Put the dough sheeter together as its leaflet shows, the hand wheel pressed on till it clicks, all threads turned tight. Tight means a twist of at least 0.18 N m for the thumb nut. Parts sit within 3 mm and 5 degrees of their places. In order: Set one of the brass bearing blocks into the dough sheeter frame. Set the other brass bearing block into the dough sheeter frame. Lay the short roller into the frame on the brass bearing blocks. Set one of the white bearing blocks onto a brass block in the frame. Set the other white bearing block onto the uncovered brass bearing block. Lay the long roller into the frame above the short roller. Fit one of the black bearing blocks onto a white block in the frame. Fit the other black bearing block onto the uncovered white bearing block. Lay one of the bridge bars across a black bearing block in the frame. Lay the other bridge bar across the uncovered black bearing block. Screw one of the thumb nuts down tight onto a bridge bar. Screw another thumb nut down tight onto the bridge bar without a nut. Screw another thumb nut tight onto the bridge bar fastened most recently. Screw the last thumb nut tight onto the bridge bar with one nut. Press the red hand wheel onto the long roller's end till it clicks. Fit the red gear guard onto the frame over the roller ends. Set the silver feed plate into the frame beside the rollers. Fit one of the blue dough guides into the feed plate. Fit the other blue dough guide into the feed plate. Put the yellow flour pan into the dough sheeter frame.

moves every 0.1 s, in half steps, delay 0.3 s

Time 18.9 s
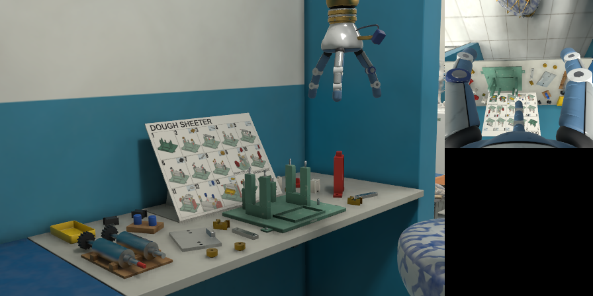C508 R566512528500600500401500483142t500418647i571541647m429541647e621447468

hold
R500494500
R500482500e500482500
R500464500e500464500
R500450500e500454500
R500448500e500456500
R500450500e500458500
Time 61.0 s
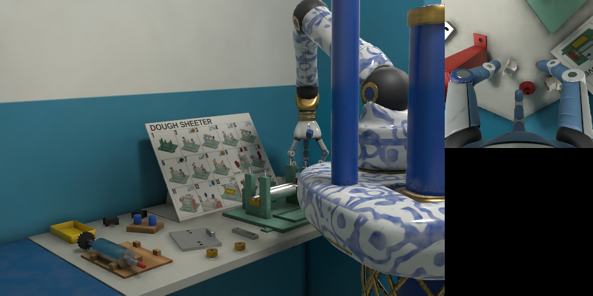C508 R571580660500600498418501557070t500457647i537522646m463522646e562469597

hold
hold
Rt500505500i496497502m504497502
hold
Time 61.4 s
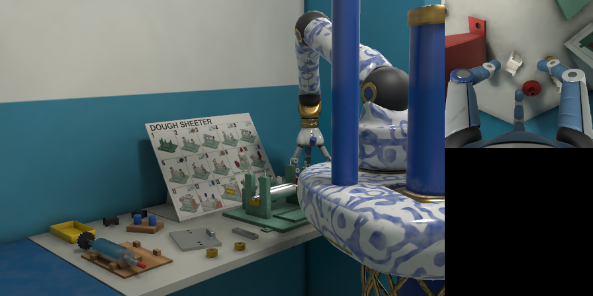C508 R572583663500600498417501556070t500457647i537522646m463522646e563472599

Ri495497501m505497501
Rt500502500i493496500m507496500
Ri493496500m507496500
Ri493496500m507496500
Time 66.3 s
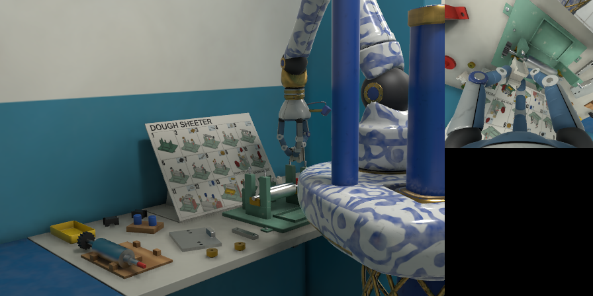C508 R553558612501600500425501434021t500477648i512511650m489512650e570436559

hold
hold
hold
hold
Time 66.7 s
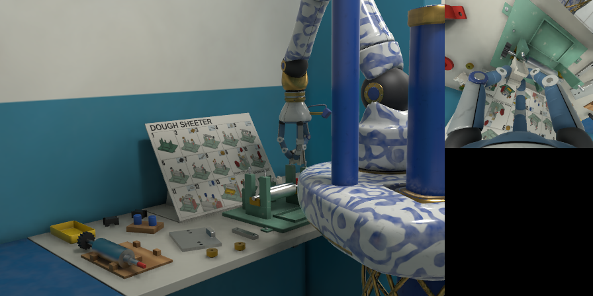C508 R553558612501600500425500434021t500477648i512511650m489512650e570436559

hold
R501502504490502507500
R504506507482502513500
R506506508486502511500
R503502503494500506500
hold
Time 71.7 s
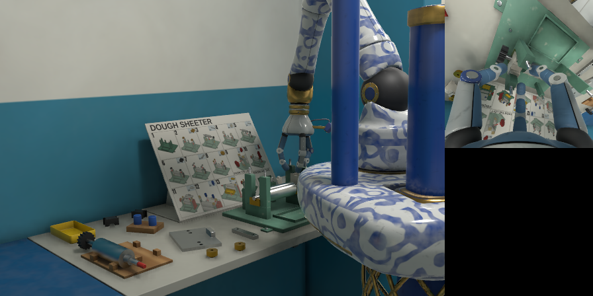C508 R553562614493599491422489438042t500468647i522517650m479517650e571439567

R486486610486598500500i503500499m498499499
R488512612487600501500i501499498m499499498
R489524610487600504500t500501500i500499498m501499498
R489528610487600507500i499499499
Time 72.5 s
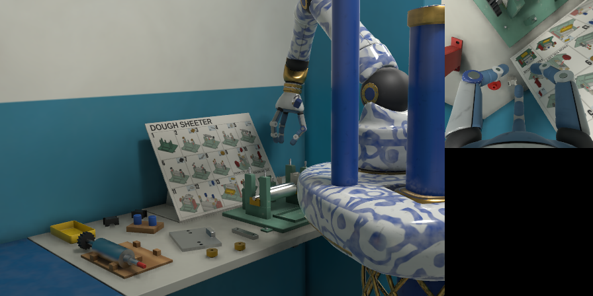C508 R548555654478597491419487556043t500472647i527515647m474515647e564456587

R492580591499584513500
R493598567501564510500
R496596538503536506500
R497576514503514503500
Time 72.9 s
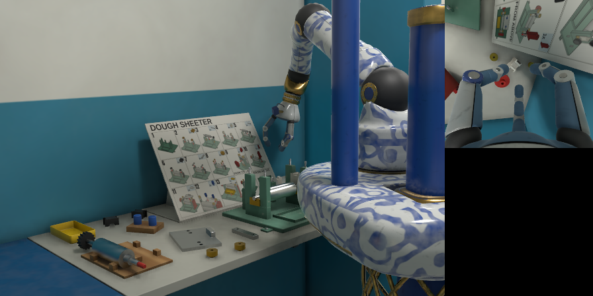C508 R546566675469595505472486595043t500472647i526515647m474515647e562471598

R500544503
R501516501503502500500
hold
hold
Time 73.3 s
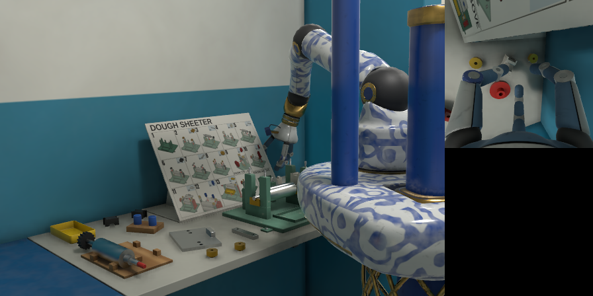C508 R545581681468594511488484598043t500472647i526515647m474515647e562481603

Rt500491500i495497501m505497501
hold
Rt500492500i494497500m505496500
Ri495497499m505497499
hold
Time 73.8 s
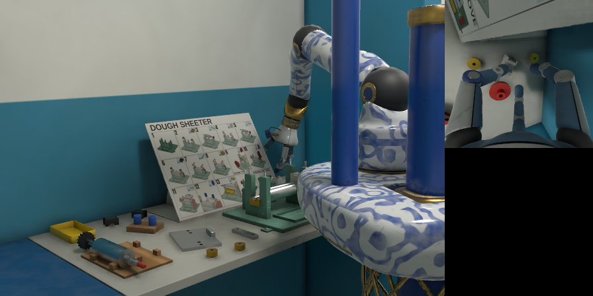C508 R545581681469594512488484598043t500468647i524514647m476514647e562481603

hold
hold
hold
hold
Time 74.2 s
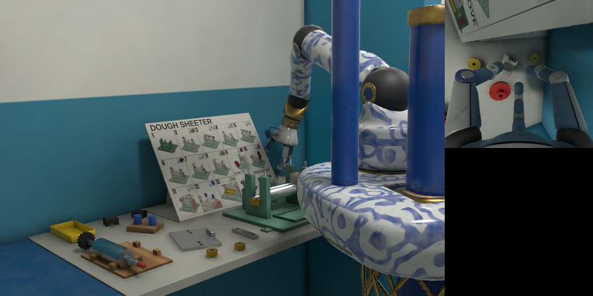C508 R545581681469594512488484598037t500462647i519510647m482511647e562481603

R499524499
R499546499
R500552500
R500544500
R500526500
hold
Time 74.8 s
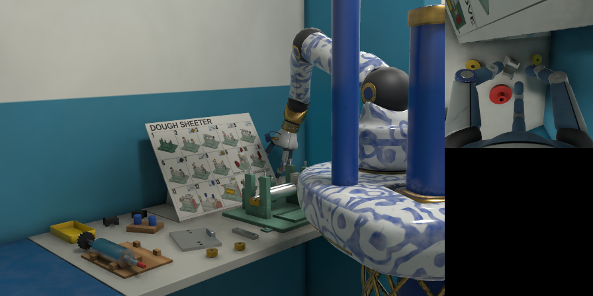C508 R545587681469594512488484598037t500462647i519510647m482511647e562485605

hold
hold
hold
Rt500510500i495498501m504497501
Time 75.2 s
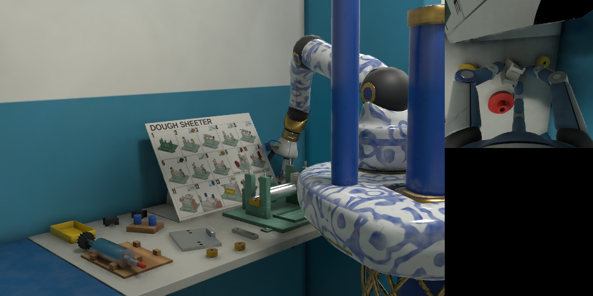C508 R545592681469594512488484598037t500462647i519510647m482511647e562487606

Rt500506503
Rt500506502i496498501m504497501
Rt500508500i496497500m505498500
Rt500511499i495497500m505498500
Rt500511498m505497500
Rt500512498i496496500
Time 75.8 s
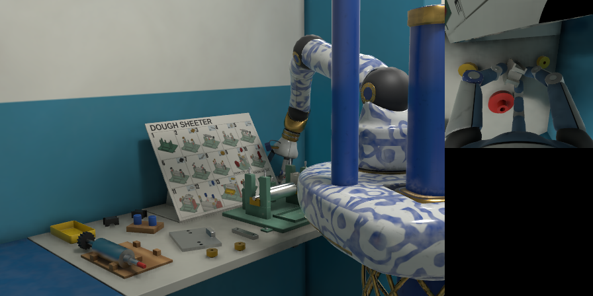C508 R545592681469594512488484598026t500470649i514509648m486508648e562487606

Rt500513497i496494499m504493499
Ri496492498m504492498
hold
Rt500511496
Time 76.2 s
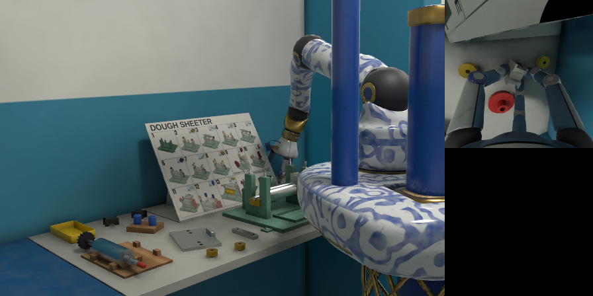C508 R545592681469594512488484598022t500474649i513510650m488510650e562487606

hold
R501496499
R508472491
R518446479e497448477
R532430450500504500500
R539426423500510500500
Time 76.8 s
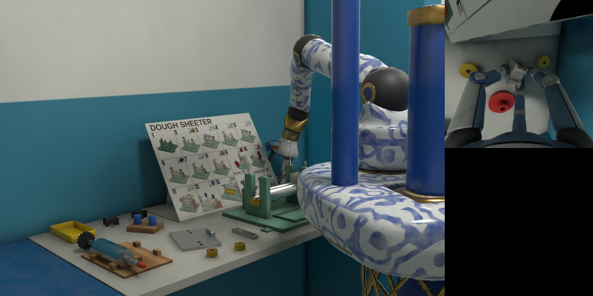C508 R546590680469594512488484598022t500475650i513510650m488510650e562485605

R518424408500526500500
R488424401500542500500
R457426401499552499500
R443430404497558500500
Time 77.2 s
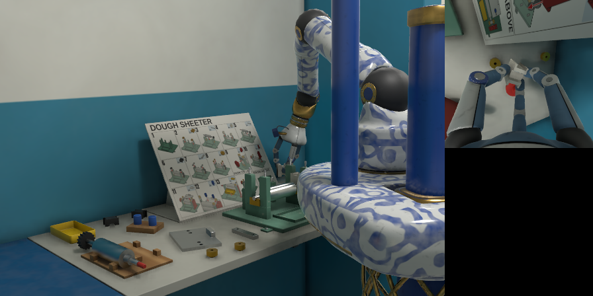C508 R552575667469594516497482598022t500474650i512510650m488510650e563465594

R436432408497558500500e448440376
R437438413497556500500
R447452431499546499500
R462468451499536499500
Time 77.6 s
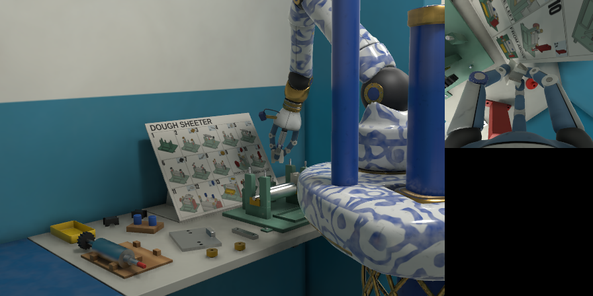C508 R542561647478594526535483592022t500474650i512510650m488510650e555447570

R480484475
R493494490500506500500
hold
hold
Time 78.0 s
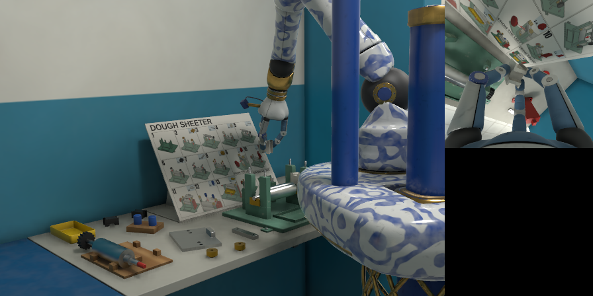C508 R534553637485594531557483580022t500474650i513510650m488510650e549443554

hold
B494502500
B483506500
B470510500
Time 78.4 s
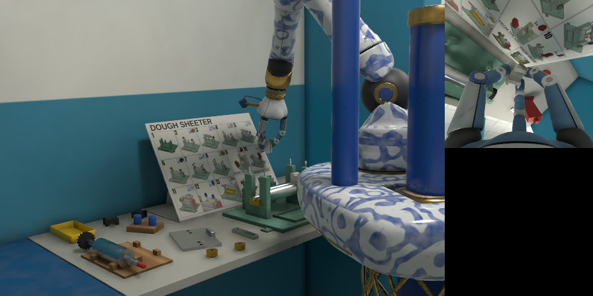C508 R534553637485594531557483580022t500474650i513510650m488510650e549443554

B460513500
B455515500
B453516500
B454516500
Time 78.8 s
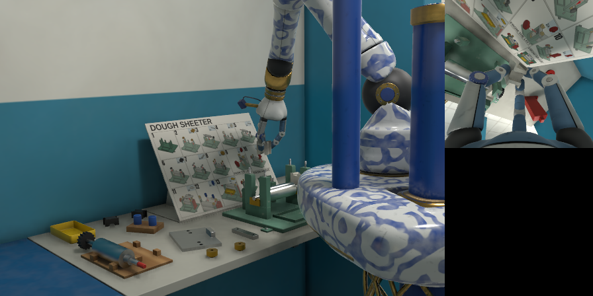C508 R532553625485594531557483580022t500474650i513510650m488510650e547443543

B459514500
B468511500
B479507500
hold
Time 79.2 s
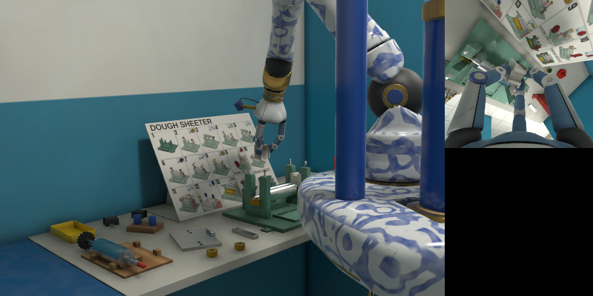C508 R529553605485594531557483580022t500474650i513510650m488510650e544443523

hold
hold
hold
hold
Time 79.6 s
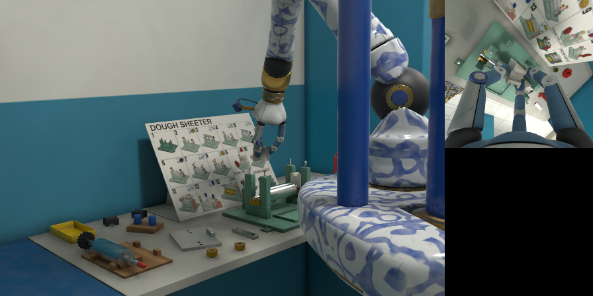C508 R529553601485594531557483580022t500474650i513510650m488510650e544443517

hold
R500498497500502500500
R494486475500512500500
R486476449500524500500
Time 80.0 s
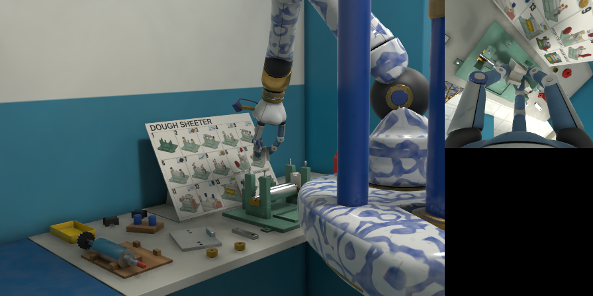C508 R529553600485594531557483580022t500474650i513510650m488510650e544443518

R480492429500532500500
R480520429499534499500
R487542453499524499500
R494546480
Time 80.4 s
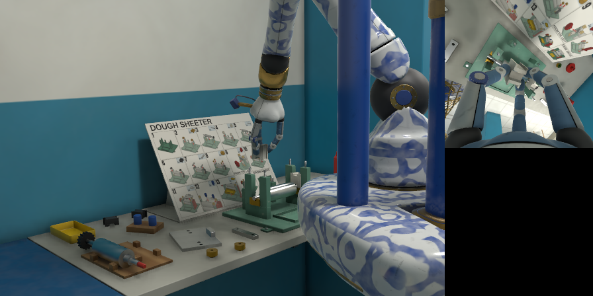C508 R526550591490594533568483571022t500474650i513510650m488510650e542442507

R500532497
hold
R500500500
hold
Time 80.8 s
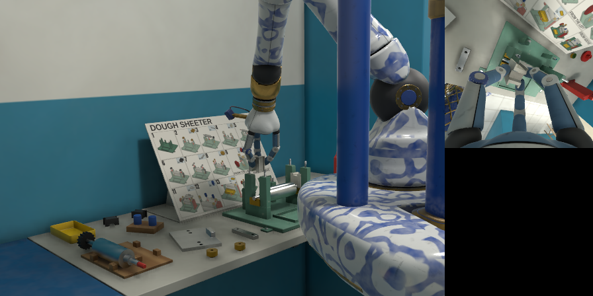C508 R525559585494594533575483563022t500474650i513510650m488510650e537445505

hold
hold
hold
hold
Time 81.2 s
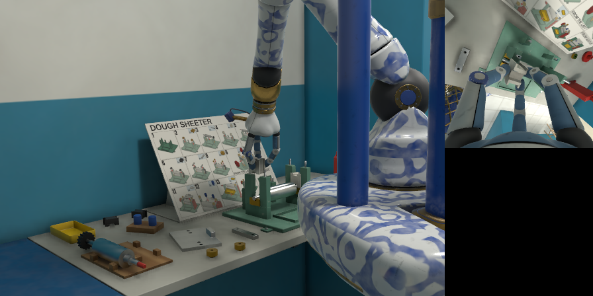C508 R525559585494594533575483564022t500474650i513510650m488510650e537445505

hold
R501500499499502501500
R501504499499504501500
R501506499499504501500
R500508500
R500508500500502500500
R500508500
R500508500
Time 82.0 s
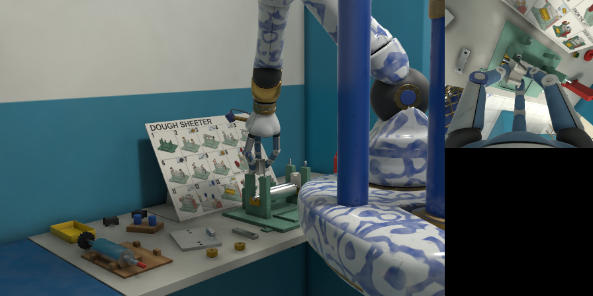C508 R525560585494594532577484562022t500474650i513510650m488510650e537445506

R500508500
R500506500
hold
hold
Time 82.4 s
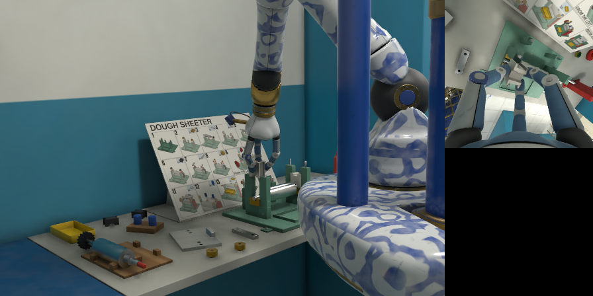C508 R525561585494594532577484561022t500474650i513510650m488510650e536446507

hold
R500518500
R500538500
R500550500
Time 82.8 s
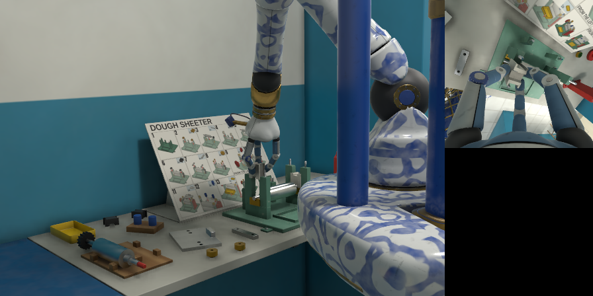C508 R525562585494594532577484561022t500474650i513510650m488510650e536446507

R501548499
R500542497
R500532497
R500518500
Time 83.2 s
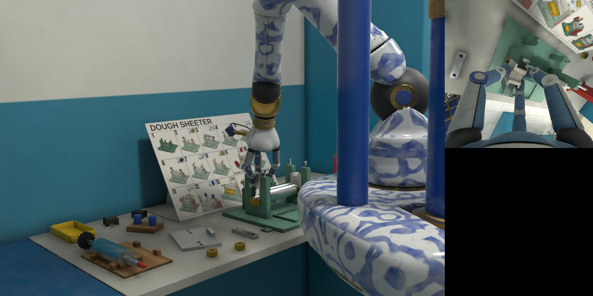C508 R525571585494594532577484561022t500474650i512509650m488510650e534448514

hold
R500500500
hold
Rt500494499i505503500m495503500
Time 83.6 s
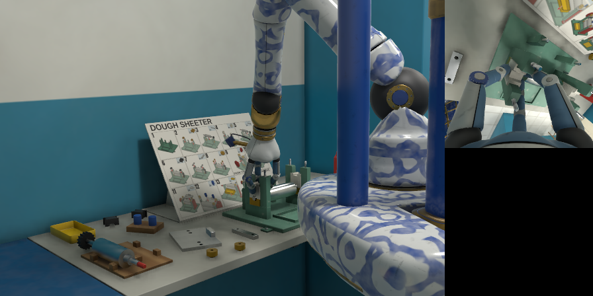C508 R525576585494594532577484562022t500475650i512510650m488510650e534450518

Rt500495498
Rt500495498
Rt500492499i505502499m495502499
Rt500497500i505502499m495502499
Rt500501500i505501499m495501499
